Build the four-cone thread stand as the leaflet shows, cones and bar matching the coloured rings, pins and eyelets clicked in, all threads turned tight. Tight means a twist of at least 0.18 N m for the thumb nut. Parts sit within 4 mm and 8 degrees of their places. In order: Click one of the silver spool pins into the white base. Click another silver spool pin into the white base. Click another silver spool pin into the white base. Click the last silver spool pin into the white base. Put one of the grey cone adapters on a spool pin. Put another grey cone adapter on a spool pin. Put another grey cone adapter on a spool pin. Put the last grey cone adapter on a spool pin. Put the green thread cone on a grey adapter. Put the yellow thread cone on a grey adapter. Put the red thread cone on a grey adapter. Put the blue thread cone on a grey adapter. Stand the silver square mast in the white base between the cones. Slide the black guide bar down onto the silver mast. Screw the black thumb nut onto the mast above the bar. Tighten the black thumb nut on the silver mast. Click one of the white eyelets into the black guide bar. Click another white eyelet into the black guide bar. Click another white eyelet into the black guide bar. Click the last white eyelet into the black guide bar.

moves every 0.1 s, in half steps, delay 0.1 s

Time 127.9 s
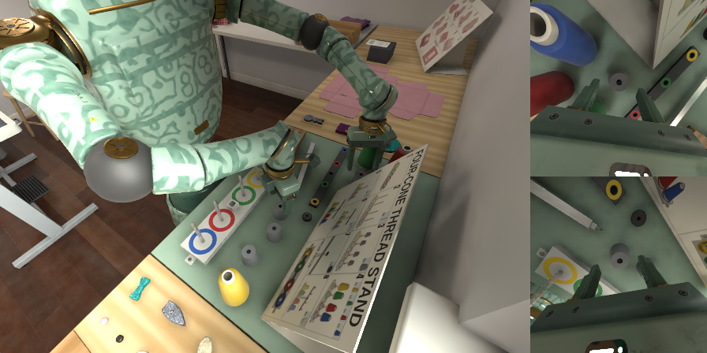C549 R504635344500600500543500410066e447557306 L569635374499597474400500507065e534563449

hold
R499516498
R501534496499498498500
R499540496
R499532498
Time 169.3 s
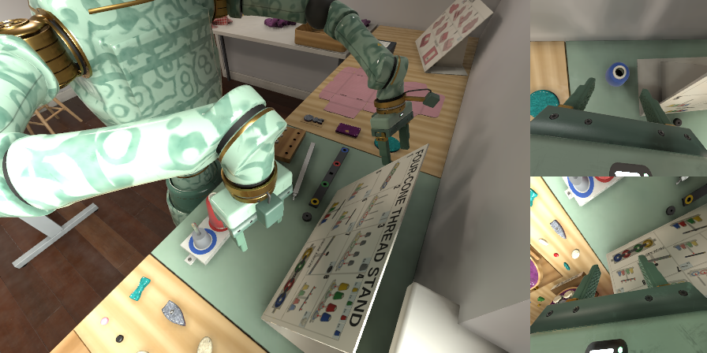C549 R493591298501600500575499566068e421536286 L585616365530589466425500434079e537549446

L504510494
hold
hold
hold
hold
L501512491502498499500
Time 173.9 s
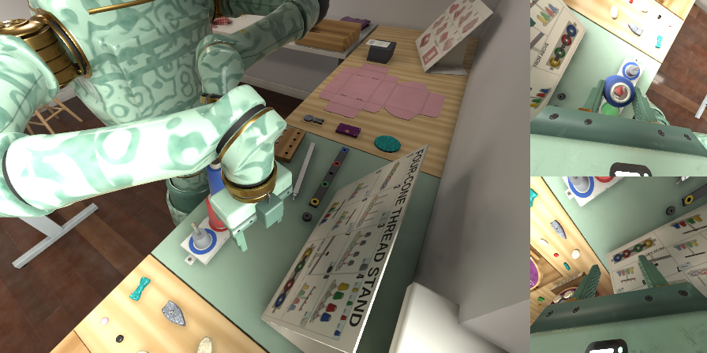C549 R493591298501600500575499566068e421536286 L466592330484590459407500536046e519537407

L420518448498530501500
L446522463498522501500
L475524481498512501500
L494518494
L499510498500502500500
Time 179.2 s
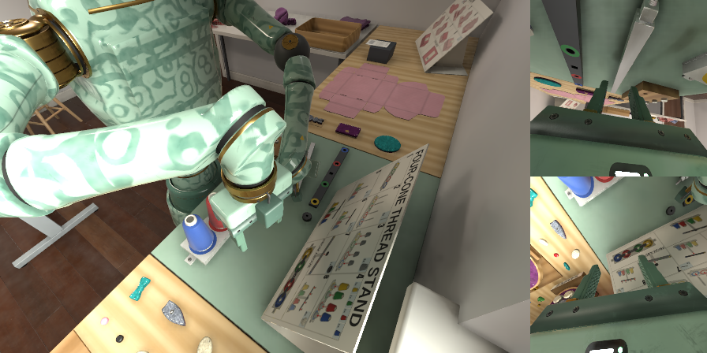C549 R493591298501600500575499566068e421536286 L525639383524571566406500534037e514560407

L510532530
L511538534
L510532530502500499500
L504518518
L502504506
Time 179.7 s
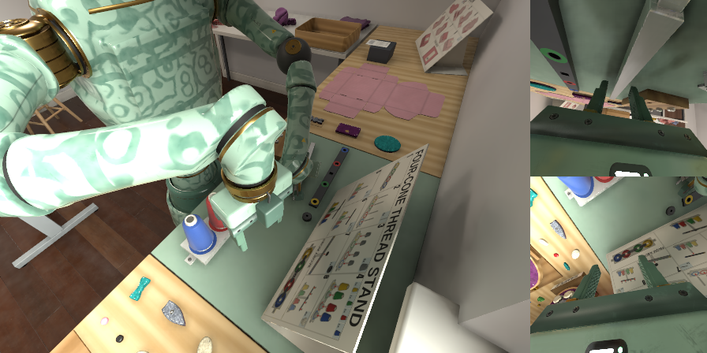C549 R493591298501600500575499566068e421536286 L527647390524570567406499534037e516565412

hold
hold
L498500501500500500462
hold
L500498500
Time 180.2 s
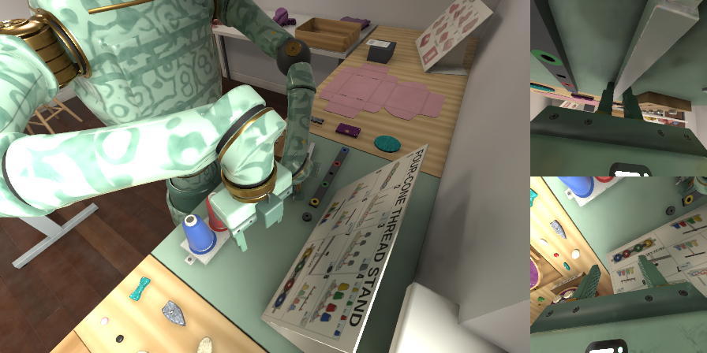C549 R493591298501600500575499566068e421536286 L527647390524570567406500534015e516565412

hold
L500496500498500501500
L497480499494500502500
L495462497490502503500
L489450493482502508500
L481442487473504513500
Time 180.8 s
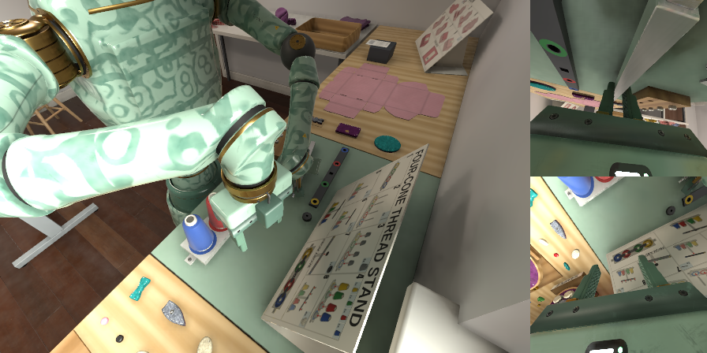C549 R493591298501600500575499566068e421536286 L527642390524575562407500536015e522558416

L475436481469504514500
L472434478469504514500
L469436476469504514500
L467438475467504515500
L466438473467504515500
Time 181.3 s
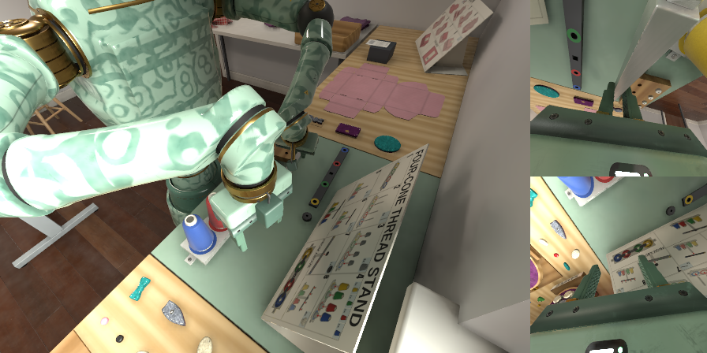C549 R493591298501600501575499566068e421536286 L520624384515592536408500540015e532545429

L464438474467506515500
L462436473468506517500
L462438473468506517500
L461440471470504516500
L461440471470504516500
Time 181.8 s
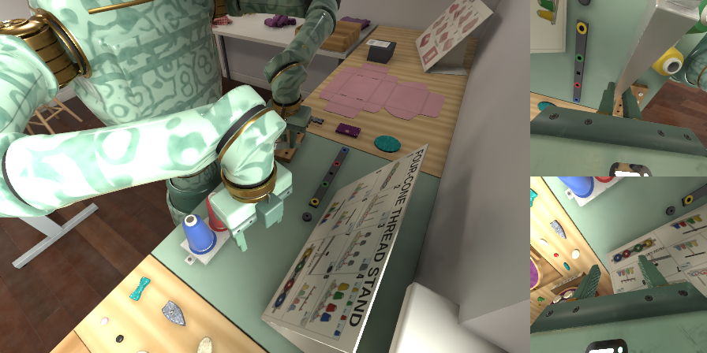C549 R493591298501600500575499566068e421536286 L510608376503600505411501545015e537540439

L458438469468506517500
L457438470468506519500
L454440469468506519500
L453442467468506519500e503518516
L451442467468504519500e502522512
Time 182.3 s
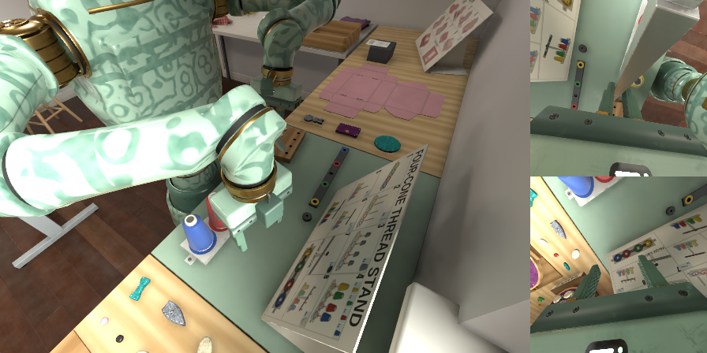C549 R493591298501600500575499566068e421536286 L499591367487596475413501549015e538542446

L449444466468504519500
L446448465468506519500
L441454462468506519500
L439466461471506520500
L439482463472506518500
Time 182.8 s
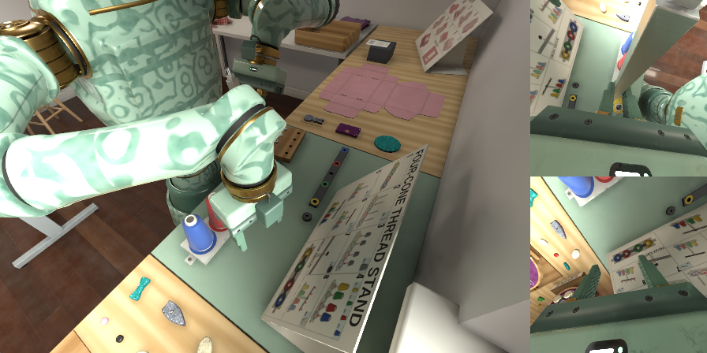C549 R493591298501600500575499566068e421536286 L484578357470581450415501553015e537549445

L445506467479504513500
L456532474488502508500
L466562480
L472588484
L480598492
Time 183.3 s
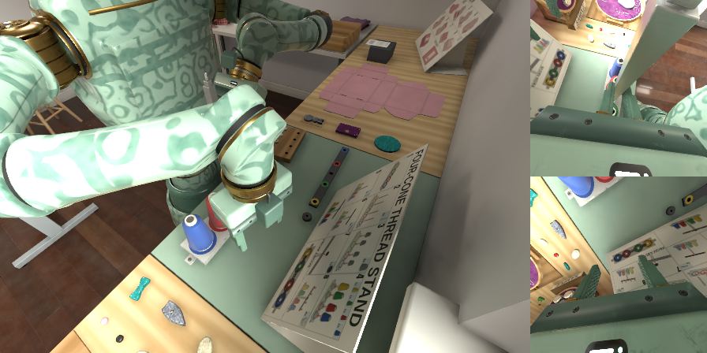C549 R493591298501600500575499566068e421536286 L472586349462571441417501555015e532564440

L489598497500500500500
L496578499
L498554501
L498528501
L499514503
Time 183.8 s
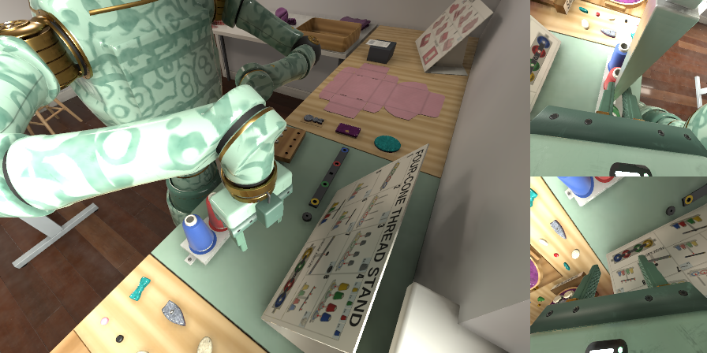C549 R493591298501600500575499566068e421536286 L470607348462571441417501555015e527575442

hold
hold
hold
L500506500
L501512502498500501500
L501514502
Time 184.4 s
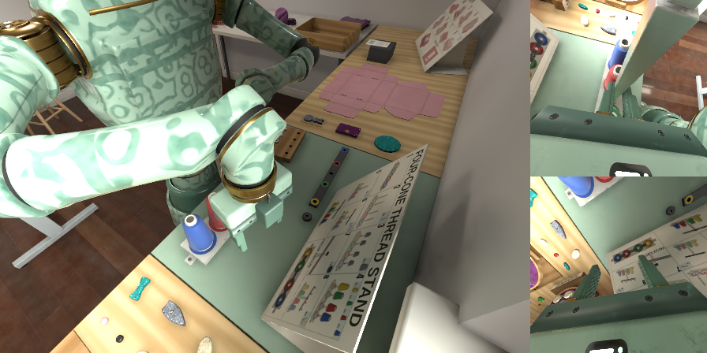C549 R493591298501600500575499566068e421536286 L470609348462571441417501555015e527577443

L501512502
L500508500
hold
hold
hold
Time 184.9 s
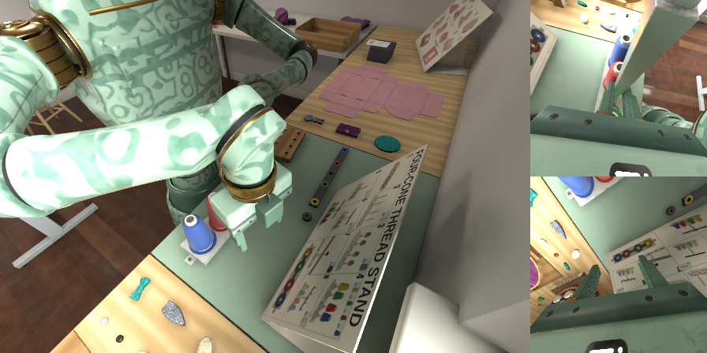C549 R493591298501600500575499566068e421536286 L470611348461571441417501555015e526578444

L501516502
L501532502
L500534500
L500524500500500500516
L500512500
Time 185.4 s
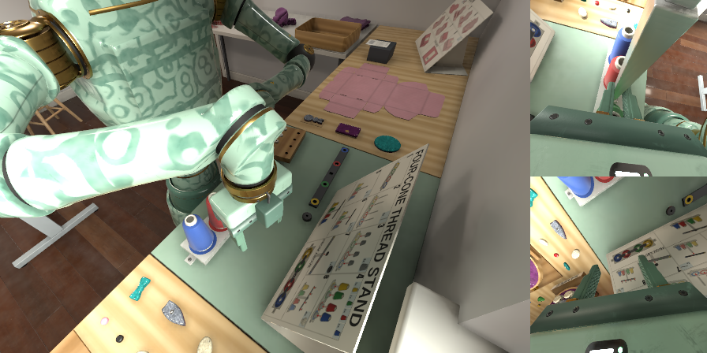C549 R493591298501600500575499566068e421536286 L471618348461571441417501555023e524581445

hold
hold
hold
hold
hold
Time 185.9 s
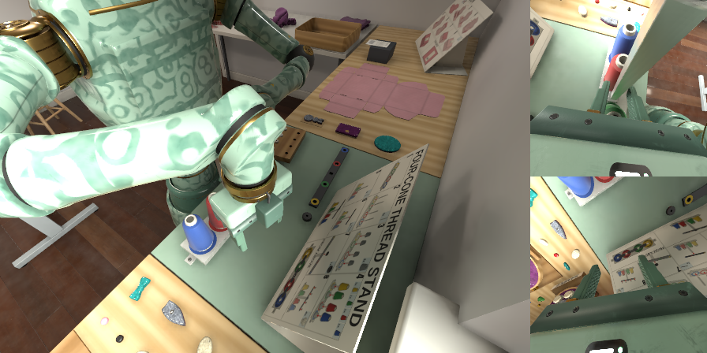C549 R493591298501600500575499566068e421536286 L471618348462571441417501555031e524581445

hold
hold
hold
hold
hold
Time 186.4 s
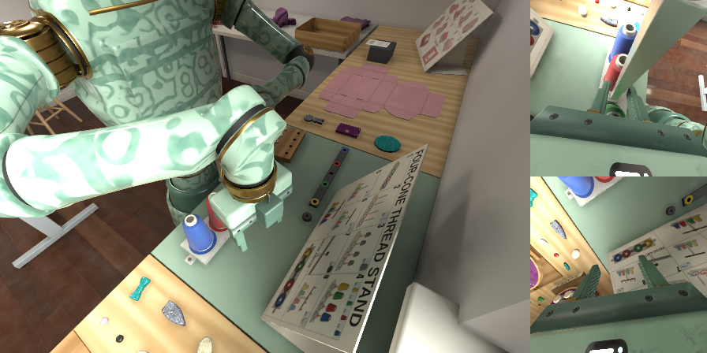C549 R493591298501600500575499566068e421536286 L471618348462571441417501555031e524581445

L510480518
L524460536502500499500
L547458548509500495500e531458538
L566468552516500491500
L584490550521498487500
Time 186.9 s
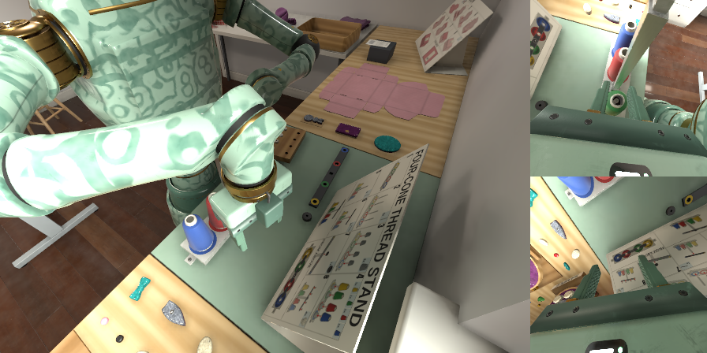C549 R493591298501600500575499566068e421536286 L480610358464576445417501555031e530573453

L599510545524498484500
L605524539526498483500
L609530536526498483513
L606534535526500483500
L605538533526498483500
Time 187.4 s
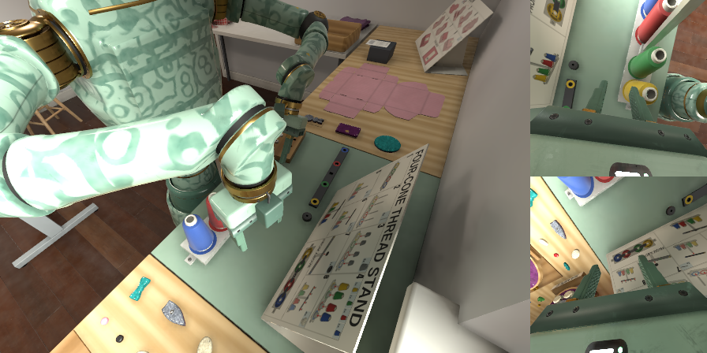C549 R493591298501600500575499566068e421536286 L508616369477591464416500554044e535562459

L605542531526498483500
L604546529525498481500
L602548528525498481500
L599550526526498483500
L593554526526498483500
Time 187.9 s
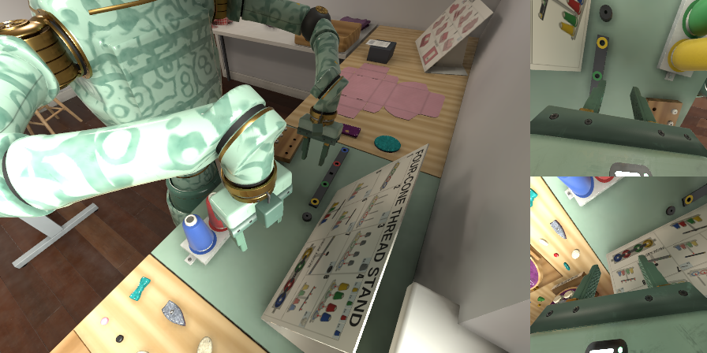C549 R493591298501600500575499566068e421536286 L536629377491599487415499553044e536560455

L583558521524500484500
L553550514515500489500
L523538505508498491500
L507524502
L500512500501500497500
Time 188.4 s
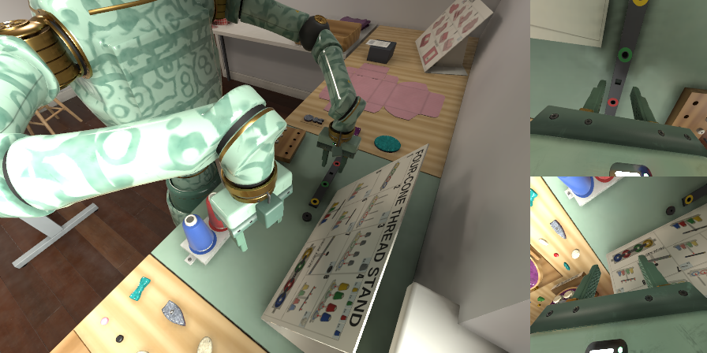C549 R493591298501600500575499566068e421536286 L548641381500600500414500552044e534564448

L500506500
L500502500
hold
hold
L498512501
L498528501
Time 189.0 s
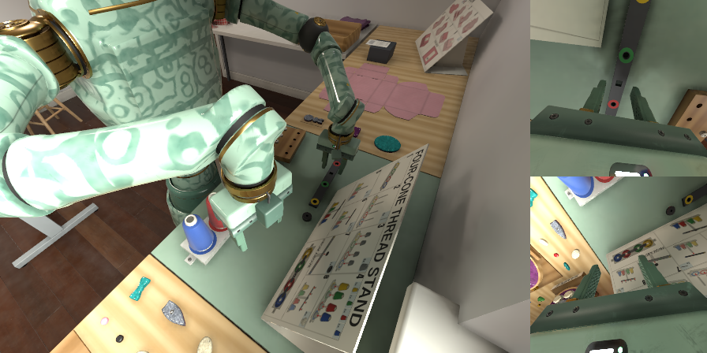C549 R493591298501600500575499566068e421536286 L548642381500600500415500552044e533565448

L498532501
L497526499
L500514500
hold
hold
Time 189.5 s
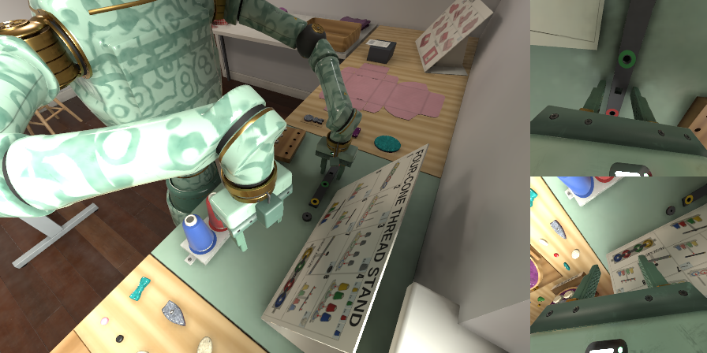C549 R493591298501600500575499566068e421536286 L548648381500600501415500552044e532568446

L498498501500500500460
L498498501500500500460
L500498500500500500460
L500500500500500500490
L500496500500502500490
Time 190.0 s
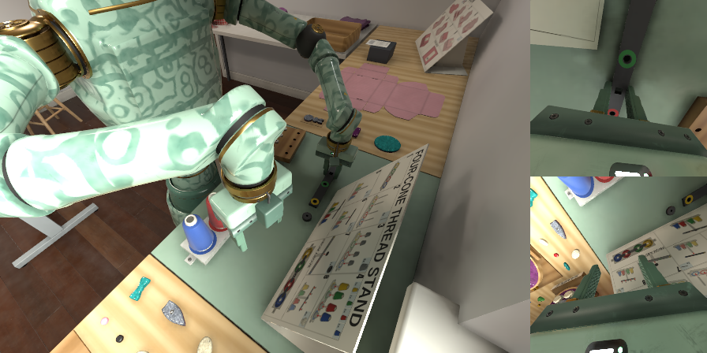C549 R493591298501600500575499566068e421536286 L548648381500600501415500552025e532568446

L498484501500506500490
L498468501500510500500
L496458499500522500500
L493452498500532500500
L491452497500536500500
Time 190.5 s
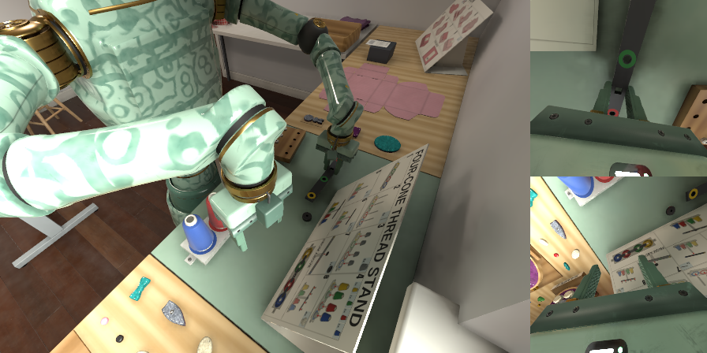C549 R493591298501600500575499566068e421536286 L547640381500600501424500565025e534564448

L488452496500536500500
L484454495500536500500
L481454494500536500500
L479456494500538500500
L479458492500538500500
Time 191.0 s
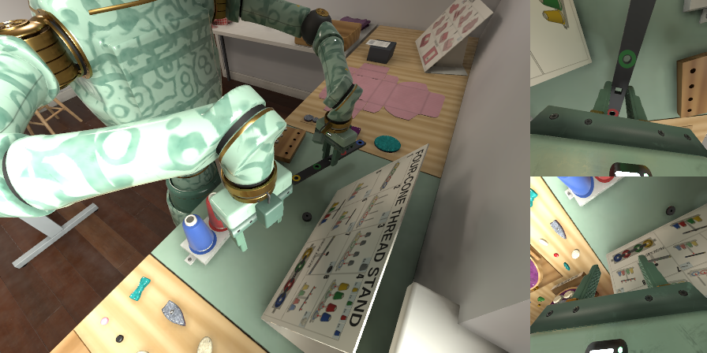C549 R493591298501600500575499566068e421536286 L543628379501600500451500587025e536559449

L476458491500536500500
L473460490501536502500
L473460490500538500500
L471462488500536500500
L469462489500536500500
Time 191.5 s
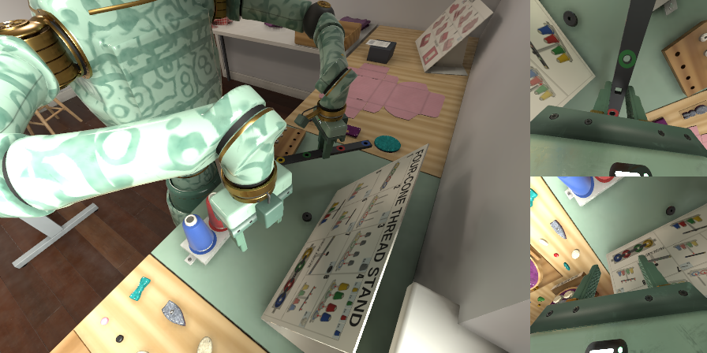C549 R493591298501600500575499566068e421536286 L536617376501600500485500599025e537554448

L469464489500536500500
L468464487500536500500
L467464488500538500500
L467466488501538502500
L467466488500536500500
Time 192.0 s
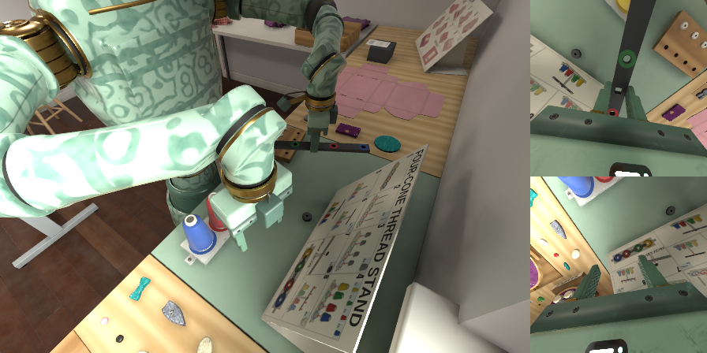C549 R493591298501600500575499566068e421536286 L528607372500600500520500598025e537550444

L467468488500536500500
L464468487500538500500
L464470487500536500500
L464470487500536500500
L464470487500536500500
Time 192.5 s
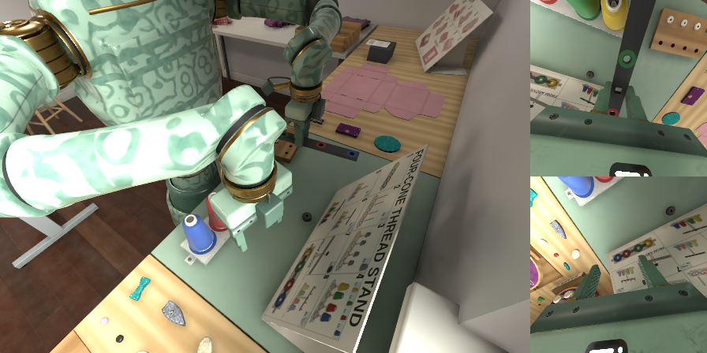C549 R493591298501600500575499566068e421536286 L518599368501600499553500585025e536546438

L464470487500536500500
L464472487500536500500
L462472487500536500500
L462472487500536500500
L461472485500538500500
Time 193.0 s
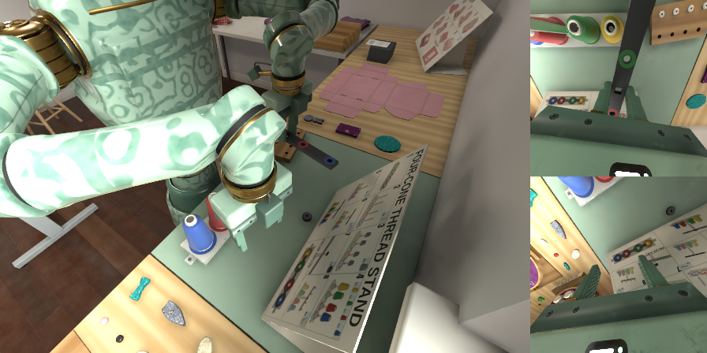C549 R493591298501600500575499566068e421536286 L508591364501600499579500562025e534543432

L461474485500536500500
L461474485500536500500
L461474485500536500500
L461476485500536500500
L461476485500536500500
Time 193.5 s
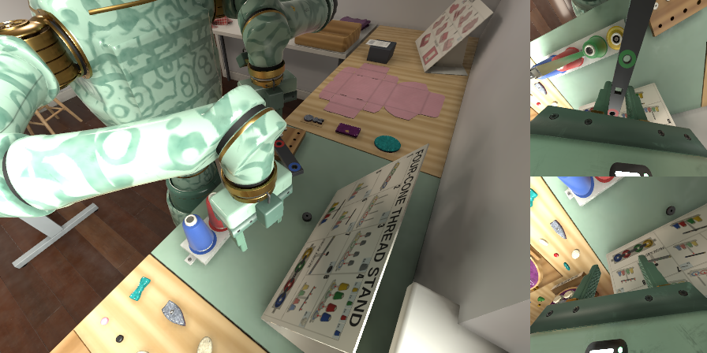C549 R493591298501600500575499566068e421536286 L498585360501600499595499530025e530540423

L459476484501536502500
L459478484500538500500
L460478486500538500500
L460478486500536500500
L459480484498536501500
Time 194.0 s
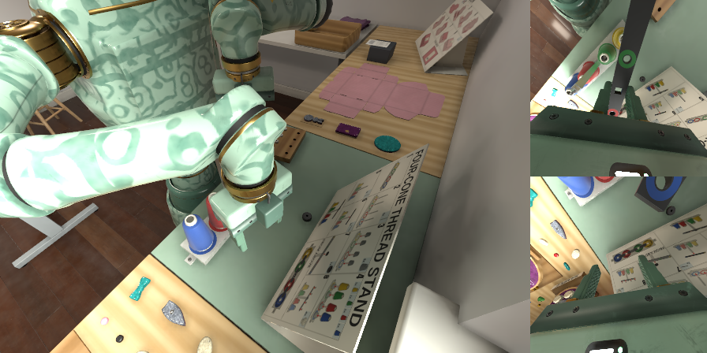C549 R493591298501600500575499566068e421536286 L487579355500600500600500495025e525537415

L459480484498536501500
L457482485500536500500
L457482485500536500500
L456484483500536500500
L457490485500536500500
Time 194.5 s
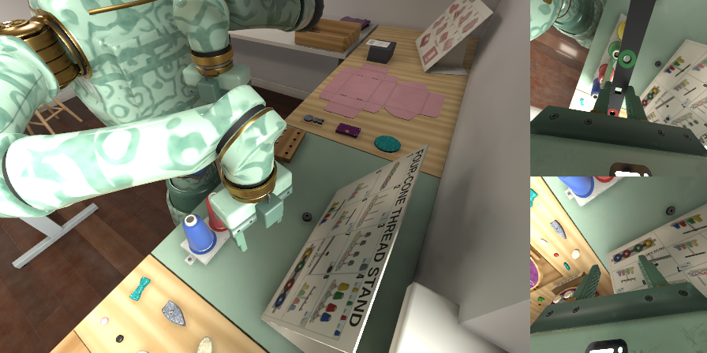C549 R493591298501600500575499566068e421536286 L475574350500600499592500461025e518536406

L460496486500534500500
L473506490498524501500
L488514496498514501500
L496514501
L498510501500502500500
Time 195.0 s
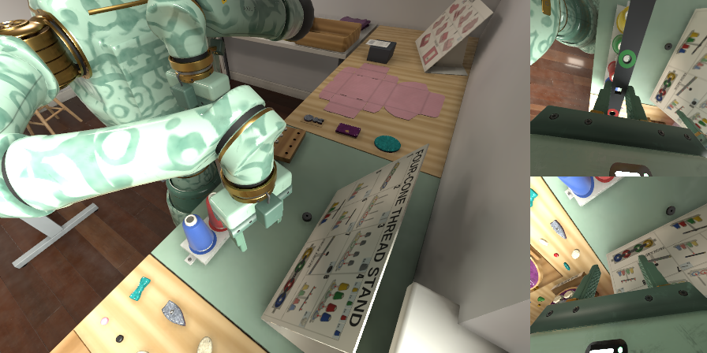C549 R493591298501600500575499566068e421536286 L470576348500600499583500444025e514540402

hold
hold
hold
L501504502
L501512504502498499500
L501520504
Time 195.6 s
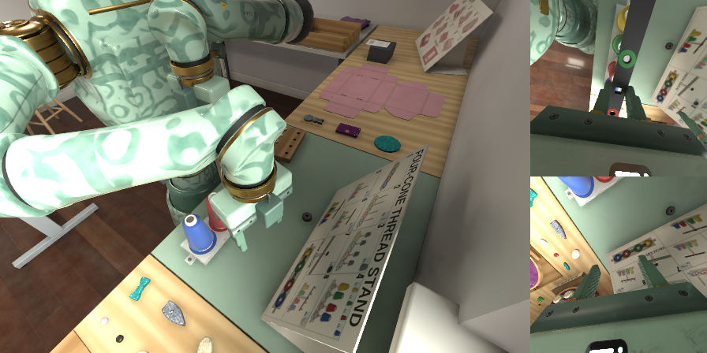C549 R493591298501600500575499566068e421536286 L469577348500600499583500444025e514541402

L501526502500500500500
L498524501e496530501
L498516501
hold
L499502503
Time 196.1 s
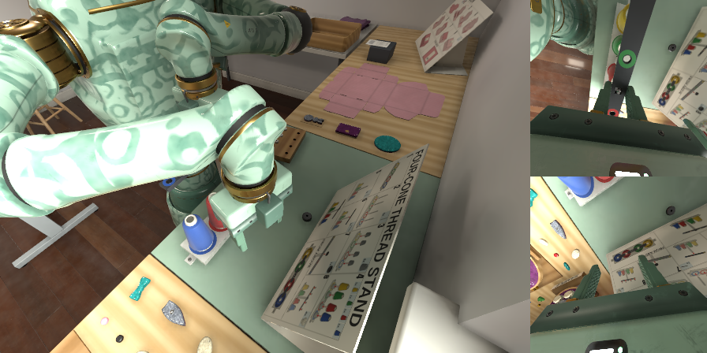C549 R493591298501600500575499566068e421536286 L470584348500600500583500444025e513547403

hold
hold
L500504500
L500508500500500500516
L500506500
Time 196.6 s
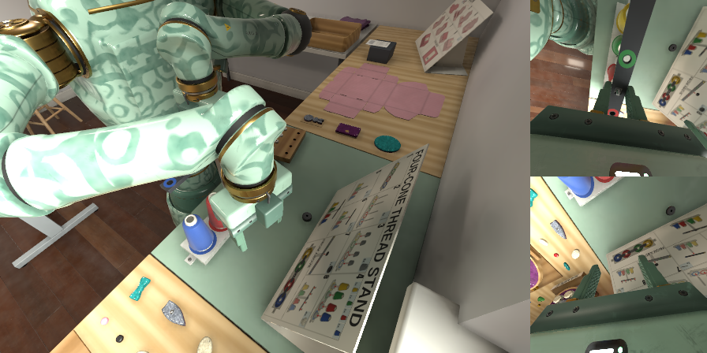C549 R493591298501600500575499566068e421536286 L470585348500600500583500444040e513548403

hold
hold
hold
hold
hold
R501502504 L499496503
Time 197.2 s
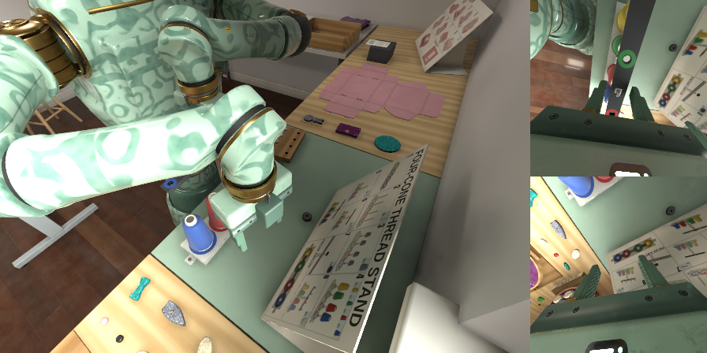C549 R493591298501600500575499566068e421536286 L470585348500600500583500444041e513548403

R513516519 L502476506500498500500
R527534537 L507456515502494499500
R539550555 L523456543503488497500
R546562565500500500486 L538466572505484496500
R548568570 L548482589508480498500
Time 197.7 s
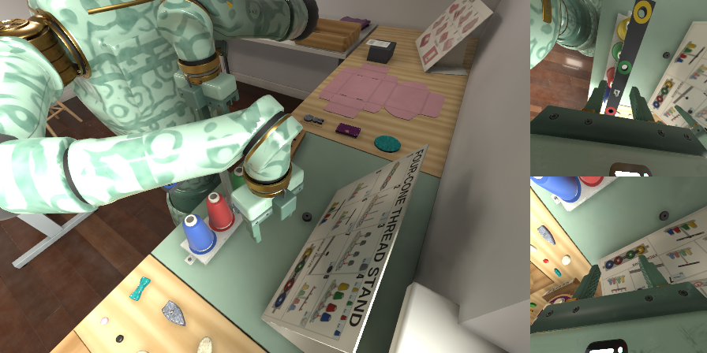C549 R501602309501600501575499566056e431541291 L474576357502600501587499451041e520537408

R548568569 L550496595508480498500
R550570568 L548508596508480498500e550492576
R549570566 L548516596508480498500
R547572567 L548526596510480497500
R547574567 L546530594510480497494
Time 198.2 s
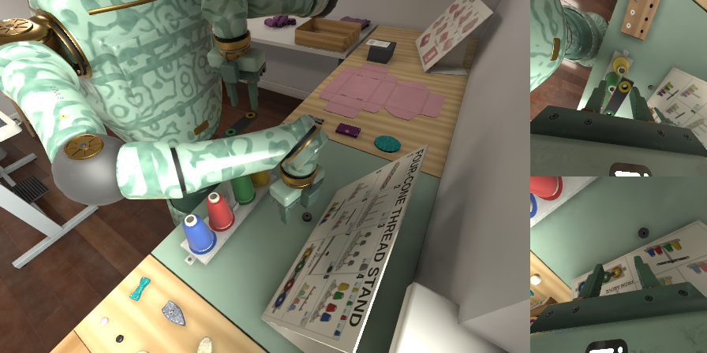C549 R515622327500600501575499566054e447553305 L487579382503600508595499468041e534535430

R546576563 L543538591508480499500
R539576555 L544544589508480499500
R526562534 L543550585508480498500
R511544513 L539556580508480498500e507544592
R503526503 L535562575508480499500e500552590
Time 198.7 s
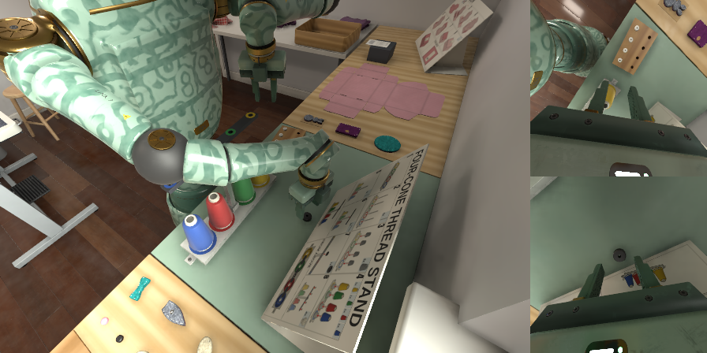C549 R523640339500600501575500566054e456564321 L499592406503599514599499487035e539543456

R501512502 L533568569508480499500
R501504502499500498500 L529576564508480499500
L524582555506482498500
L521590546506482498500
L516592537506480500500
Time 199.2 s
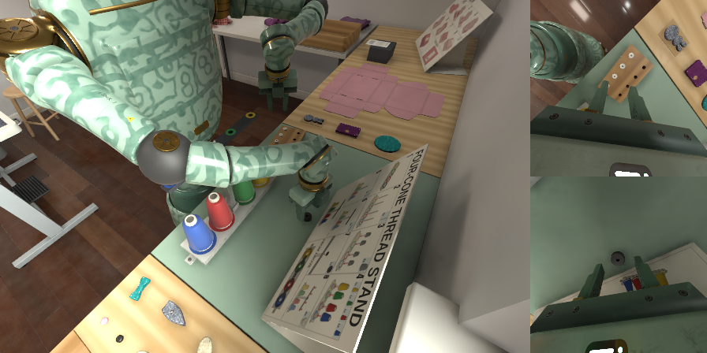C549 R523641339501600500575499566054e456565321 L507614422500598522600499505035e535558477

L511594526506480500500
L506592517506482498500
L502576512504488499500
L500552506500494500500
L499526503
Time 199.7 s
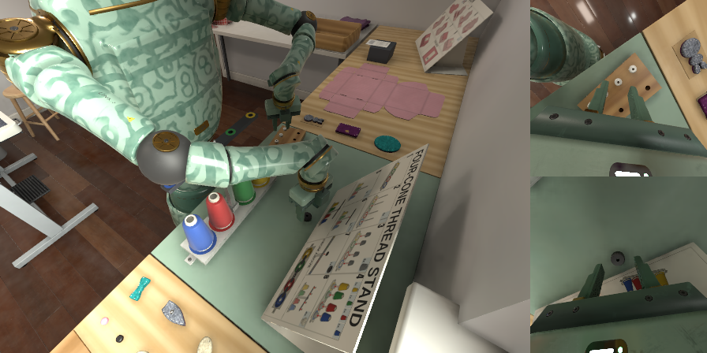C549 R523641339501600500575499566054e456565321 L509636427496596526598499519035e529569482

hold
hold
hold
hold
R498516501
R498530501 L498500501
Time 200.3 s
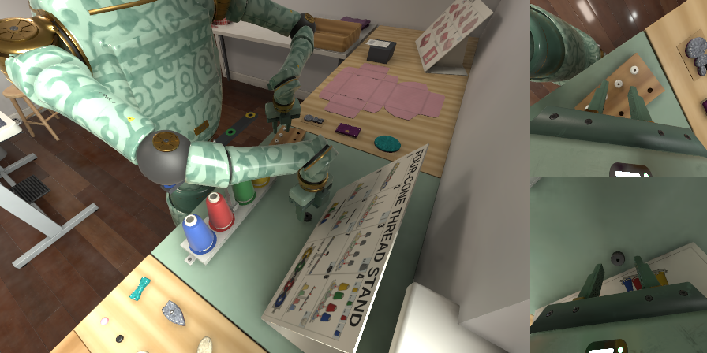C549 R523643339501600500575499566054e456566321 L509637427496597526598499519035e529570482

R498534501499502503500
R500526500
R498516501
hold
hold
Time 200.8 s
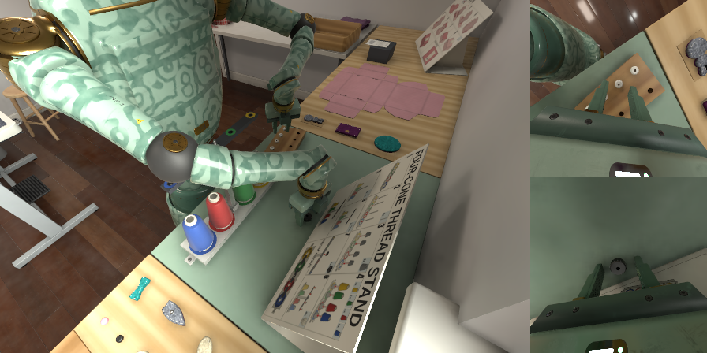C549 R523649339500600500576500565054e456569325 L509637427496597526598499519035e529570482

hold
R500498500500500500460
R500498500500500500460
R500498500500500500460
R500500500500500500473
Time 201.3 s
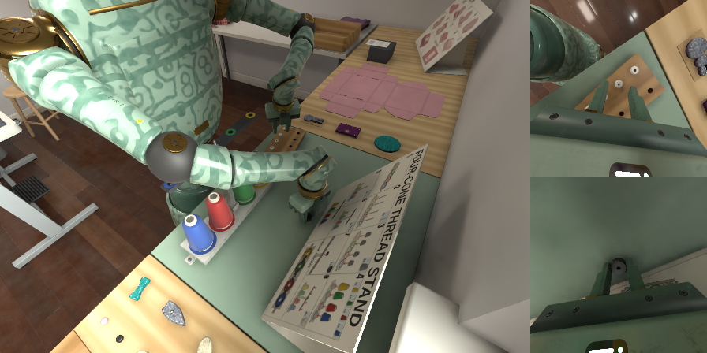C549 R523649339500600500576500565026e456569325 L509637427496597526598499519035e529570482

hold
hold
R496486501
R492464501e495474472
R480440502
R463420508
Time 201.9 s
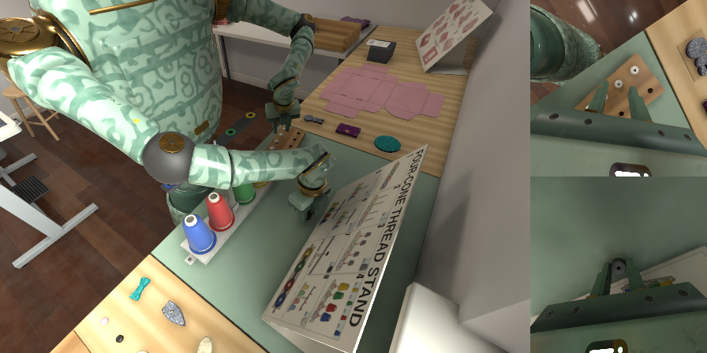C549 R522643339500600500576500565026e455564319 L509637427496597526598499519035e529570482

R451410510
R446408507
R444410508
R440410511
R439410512
